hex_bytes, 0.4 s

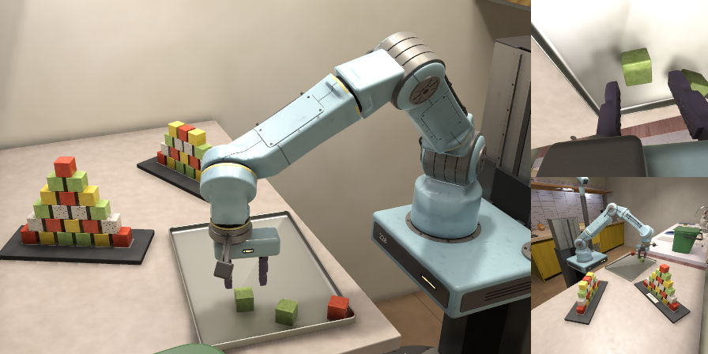R -57 602 818, -1 100 0, 99 1 16, 46. Base. Camera 1543, 0 45 89, 100 0 0

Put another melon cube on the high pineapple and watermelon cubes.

7F680087B8008008005CB800800800
